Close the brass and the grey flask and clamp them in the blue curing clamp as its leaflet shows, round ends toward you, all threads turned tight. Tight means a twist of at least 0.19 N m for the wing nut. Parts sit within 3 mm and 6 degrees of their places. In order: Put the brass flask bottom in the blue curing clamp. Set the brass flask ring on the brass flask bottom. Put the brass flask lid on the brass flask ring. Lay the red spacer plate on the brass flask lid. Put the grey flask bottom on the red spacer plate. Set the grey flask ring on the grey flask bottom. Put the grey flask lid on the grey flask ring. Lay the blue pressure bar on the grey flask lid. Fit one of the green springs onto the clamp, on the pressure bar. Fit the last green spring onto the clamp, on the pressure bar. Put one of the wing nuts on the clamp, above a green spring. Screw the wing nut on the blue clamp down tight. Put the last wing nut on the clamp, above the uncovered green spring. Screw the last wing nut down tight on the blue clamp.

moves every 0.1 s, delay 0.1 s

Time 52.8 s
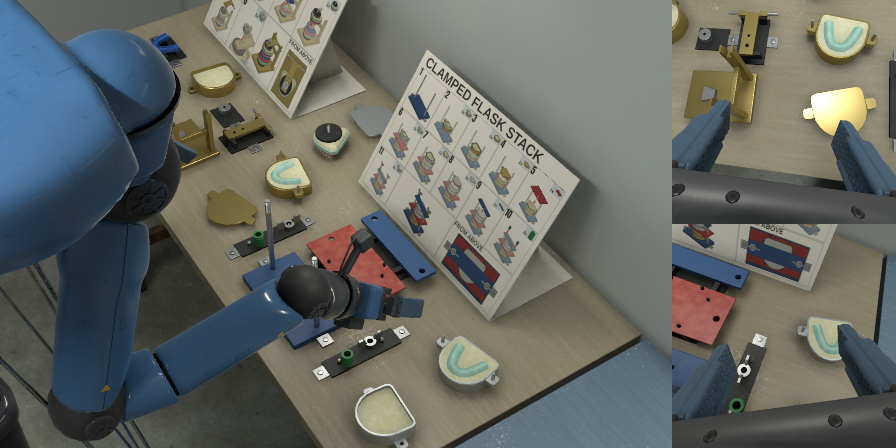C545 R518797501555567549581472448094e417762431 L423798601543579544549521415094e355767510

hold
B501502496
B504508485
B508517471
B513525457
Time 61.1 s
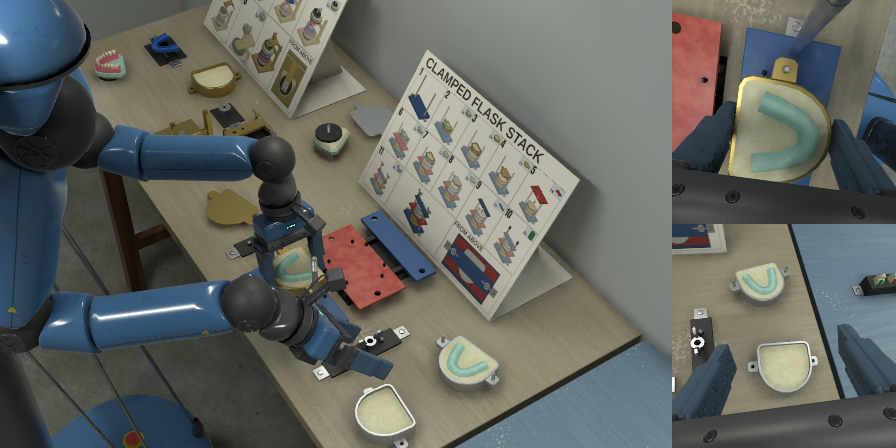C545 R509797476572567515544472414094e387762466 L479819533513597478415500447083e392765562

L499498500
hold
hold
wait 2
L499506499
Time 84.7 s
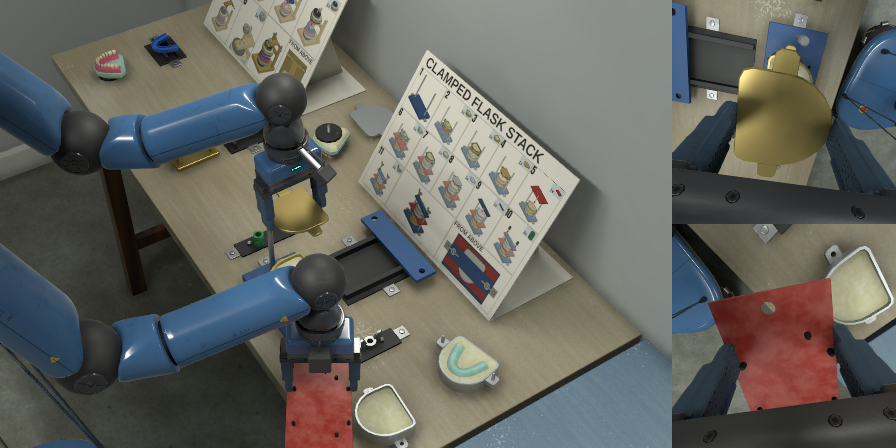C545 R490807469500600500600500500086e415760447 L479781534504600500415504447083e400744535

L499510501
L497520500500500501500
L495530500
L496536500500500501500
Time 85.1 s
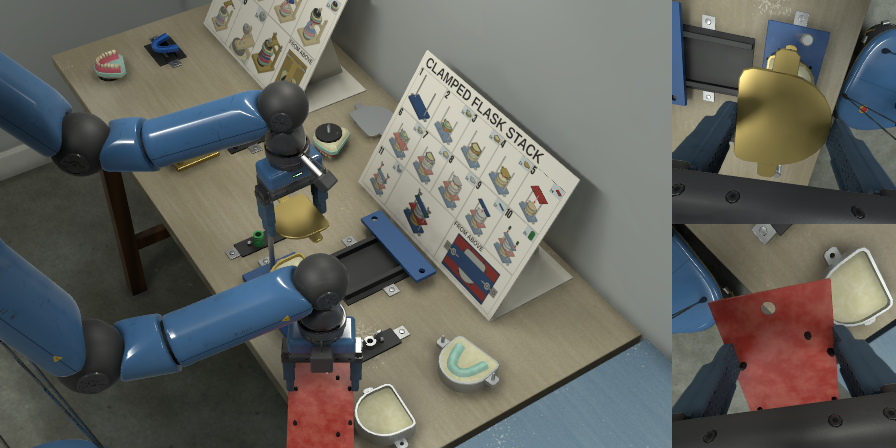C545 R491807469499600500600501500086e415760447 L479788534503600500415502447083e398745535

L496541501500500502500
L496540501
L497535501
L498530501500500500500
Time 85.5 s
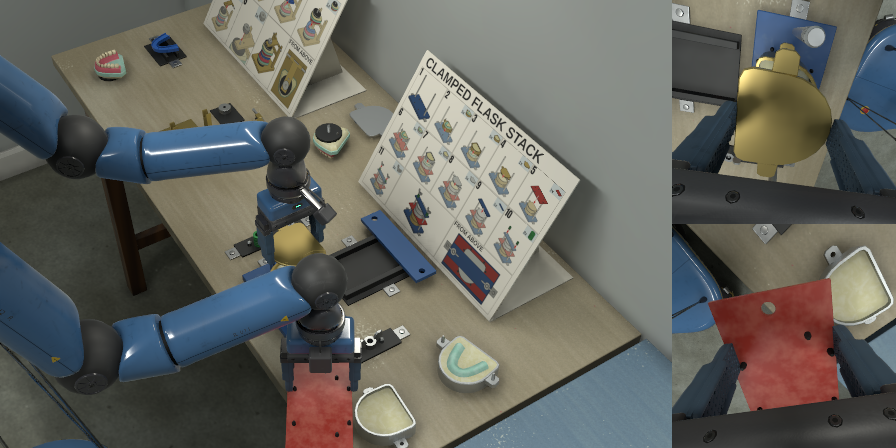C545 R491807469499600500600501500086e415760447 L478806534501600500415500447083e397746535

L498522501
L498516500500500500500
L499508499
hold
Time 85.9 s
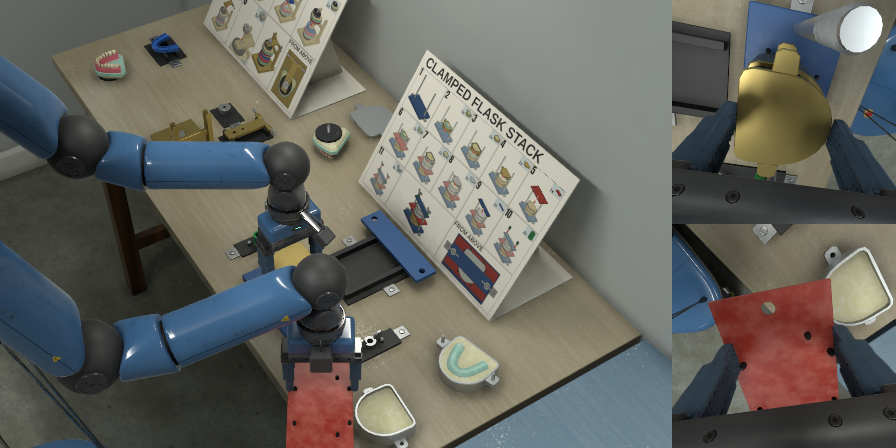C545 R491807469499600500600501500086e415760447 L477816535500600500415500447083e398746535

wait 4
L499498500
hold
hold
L499501500
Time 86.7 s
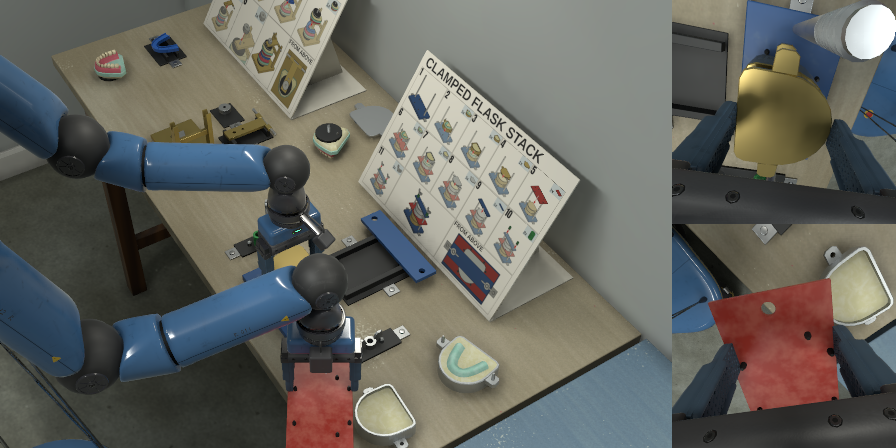C545 R491807469499600500600501500086e415760447 L477816535500600500415500447083e398746535

L499504500
L499505500
L499503500
L499502500
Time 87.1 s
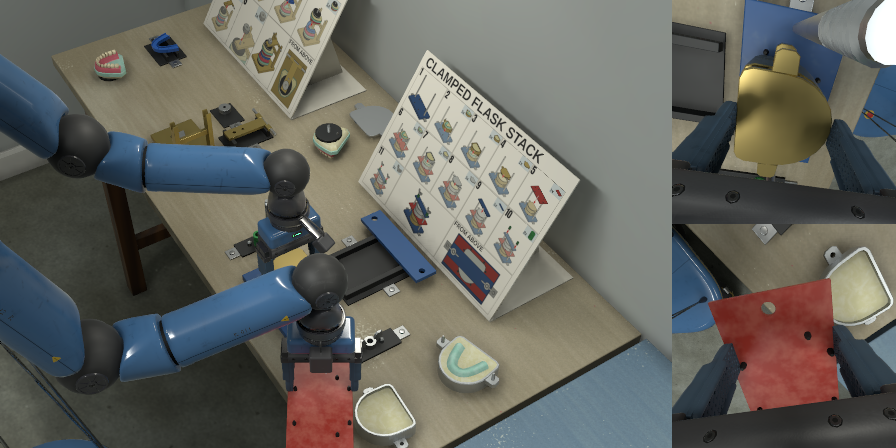C545 R491807469499600500600501500086e415760447 L477818535500600500415500447083e398746535

L500502500
L499502500
L499501500
L499500500
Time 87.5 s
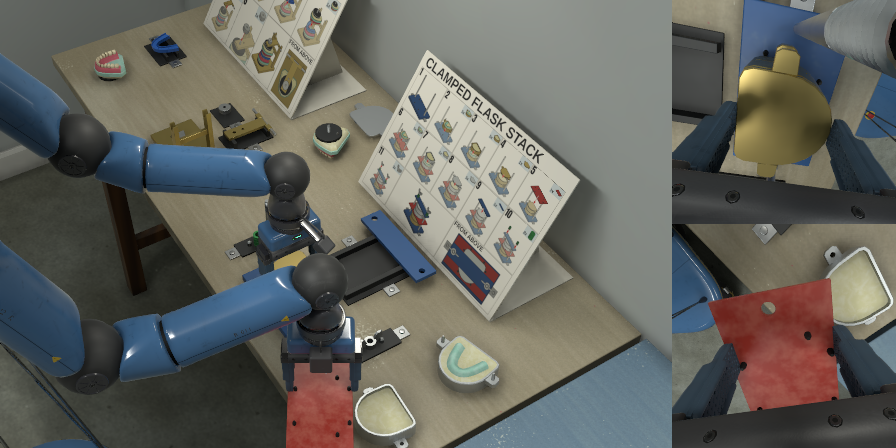C545 R491807469499600500600501500086e415760447 L477820535500600500415500447083e398745536

hold
hold
L500498500
hold
hold
hold
L499500500500500500510
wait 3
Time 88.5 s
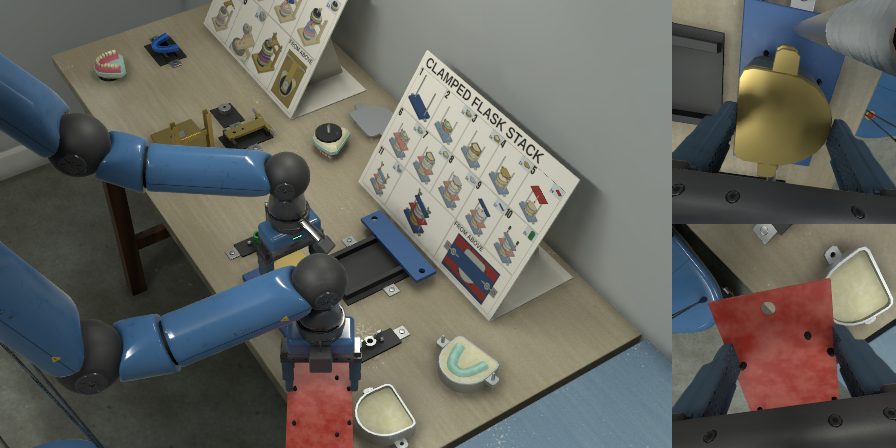C545 R491807469499600500600501500086e415760447 L477820535500600500415500447093e398745536

hold
hold
L499495500
L496484500500499499500
R499496503500499500500 L493473500500499496500
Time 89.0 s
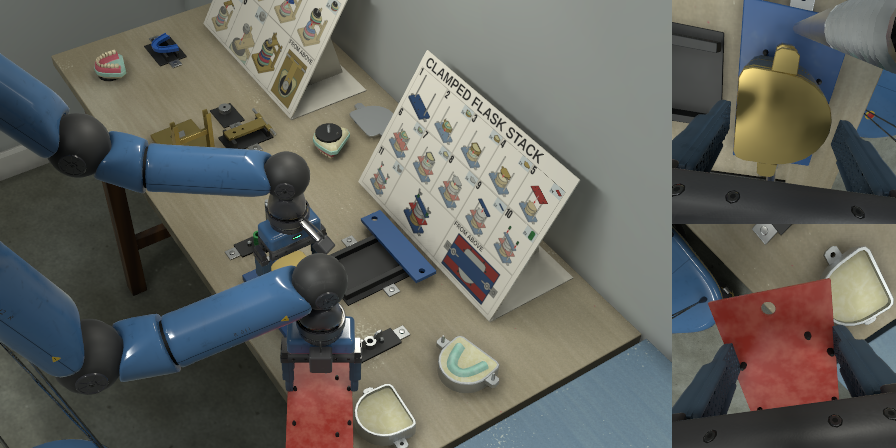C545 R491807469499600500600501500086e415760447 L477818535500600500415500447093e397747536

R498490511500497500500 L488465502500499492500
R496483520500495500500 L482461503500498490500
R495478527500494499500 L476460504499497488500
R495474532500493497500 L473460504499496485500
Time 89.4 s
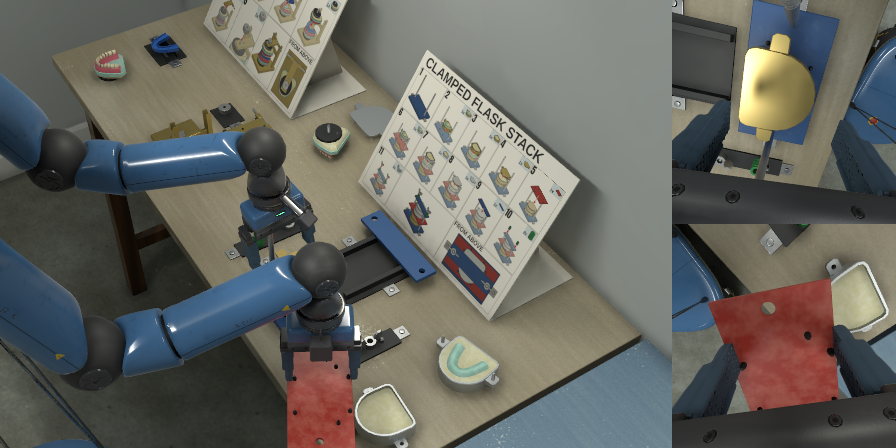C545 R490803475499600501600501506086e416759450 L471802535513599500417511445093e381757536

R494470538501491496500 L467468505499495481500
R492466545503490494500 L458480506499493476500
R490467551504489493500 L454493507498492473500
R488471556503488495500 L456506508497491473500
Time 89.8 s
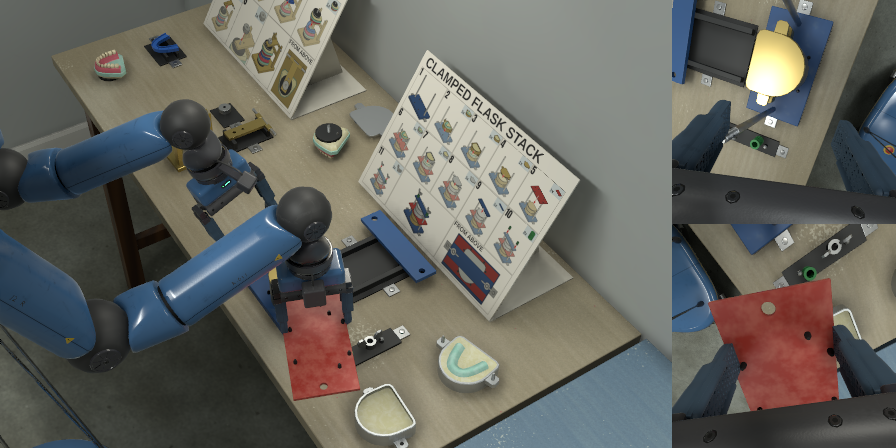C545 R487789494507600504598492519086e417757457 L455791538544590500430535438093e349767536

R487478559501487498500 L465517509496490476500
R485487561499487501500 L478524511495490480500
R485493560498488503500 L490525511494490484500
R485496555497489504500 L498523509495491489500
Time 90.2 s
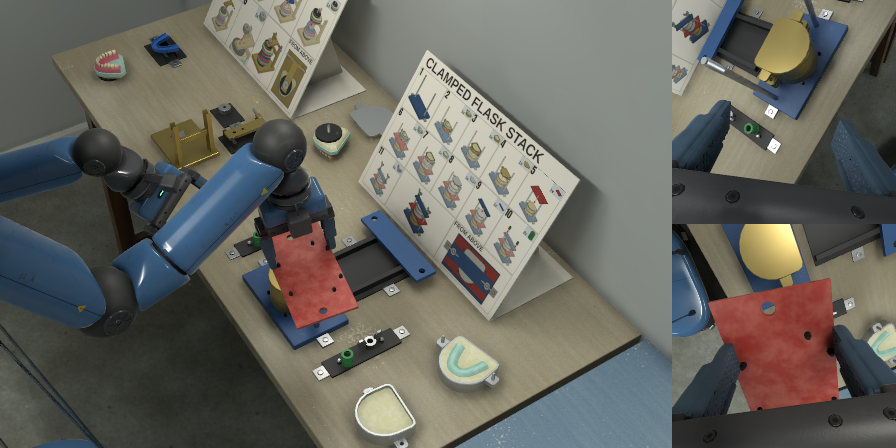C545 R481781520508600506592491538086e420751471 L442799542571570504455550426093e320765535

R485499547496491504500 L501516506496494494500
R486504539496493503500
R488509529497494503500 L499501500500500499500
R492513518
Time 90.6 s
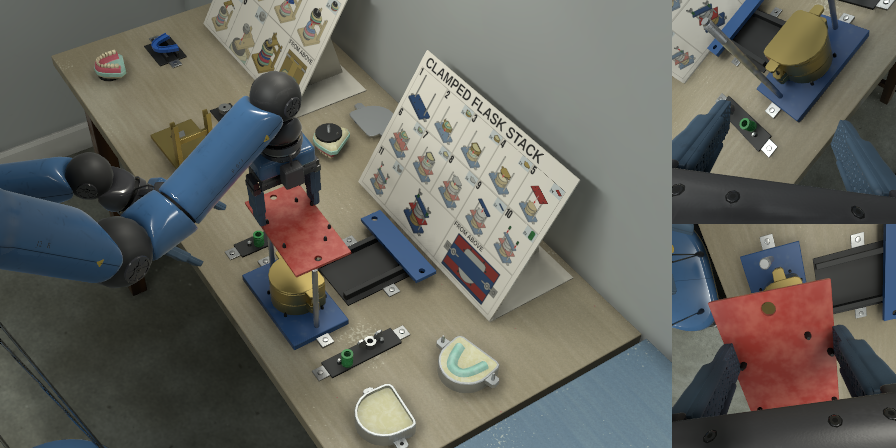C545 R475783540501600501586499550085e422743483 L443804544576565506464549421093e318764534

R496512509499498501500
R498506502
R500501500500500500500
hold
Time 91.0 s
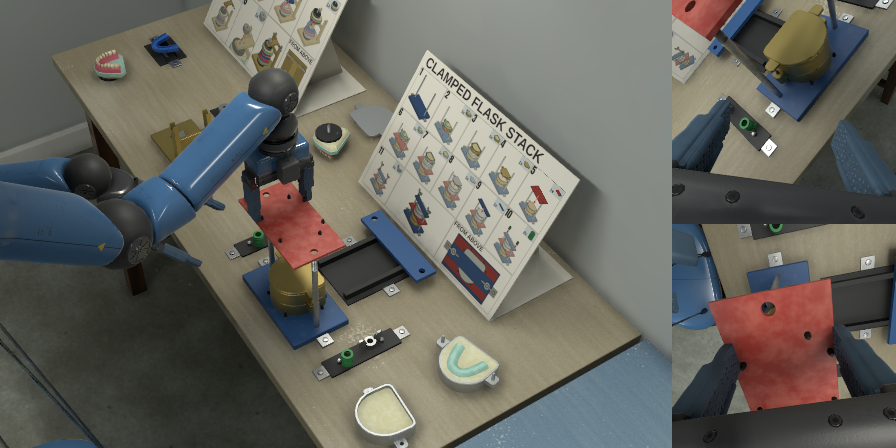C545 R473787544499600499585501553086e422742484 L442804544576564506464550421093e317764534

hold
hold
hold
R499498499
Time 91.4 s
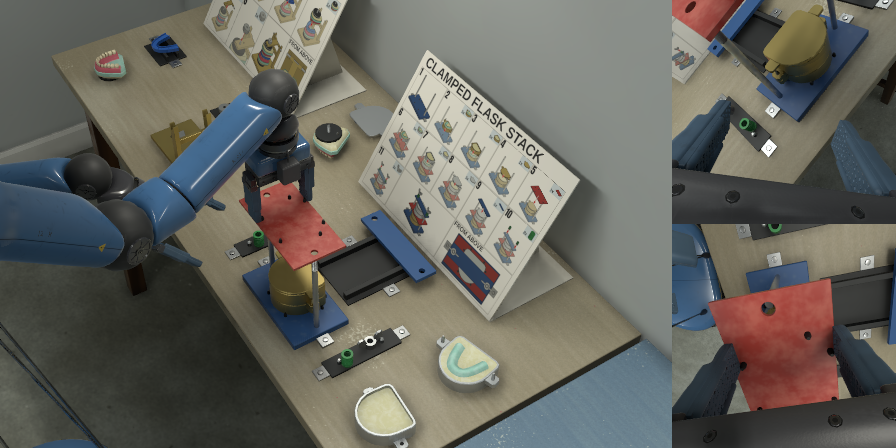C545 R473787544499600500585501553086e422742484 L442804544576564506464550421093e318764534

hold
hold
hold
R500501500500500499500
R499503500
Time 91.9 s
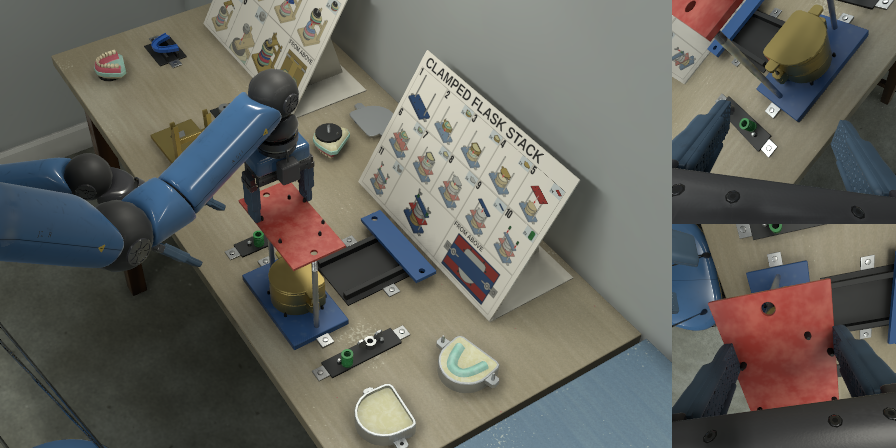C545 R473787544500600500585500553086e422742484 L442804544576564506464550421093e318764534

R499504500
R500504500
R500504500
R500503500
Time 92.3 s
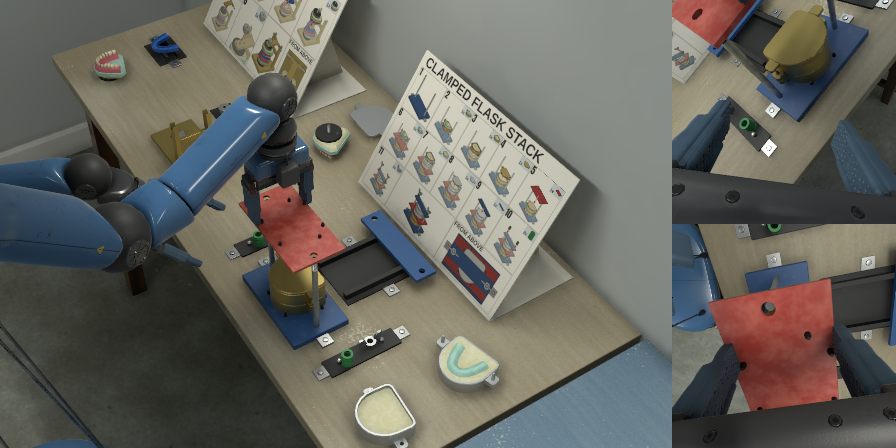C545 R473789544500600500585500553086e421742484 L442804544576564506464550421093e318764534

R500503500
R500504500
R499505499
R499504499
